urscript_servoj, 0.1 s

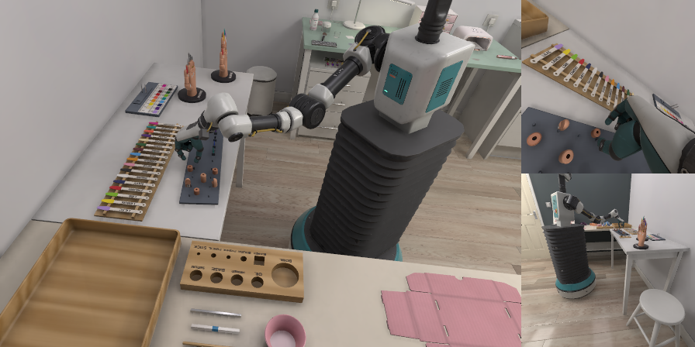R joints 62 -8 49 -33 -79 49, 712 -221 840, -1 0 -100, 71 -70 -1, 15, tips 15 26 124, 15 68 125, 6 43 74, -10 40 66, -22 39 60. Torso joints 246. Base. Camera 996 559 1516, -44 -60 -66, -85 53 8
servoj([1.0791, -0.1429, 0.8478, -0.5738, -1.3856, 0.8604])
rq_move(216)
set_thumb([0.015, 0.026, 0.124])
set_index([0.015, 0.068, 0.125])
set_middle([0.006, 0.043, 0.074])
set_ring([-0.010, 0.040, 0.066])
set_little([-0.022, 0.039, 0.060])
set_torso([0.246])
set_base([0.000, 0.000, 0.0000])

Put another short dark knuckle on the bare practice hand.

servoj([1.0657, -0.1446, 0.8263, -0.5913, -1.3532, 0.8895])
rq_move(215)
set_index([0.015, 0.067, 0.125])
set_little([-0.021, 0.039, 0.060])
set_base([0.000, 0.000, 0.0001])
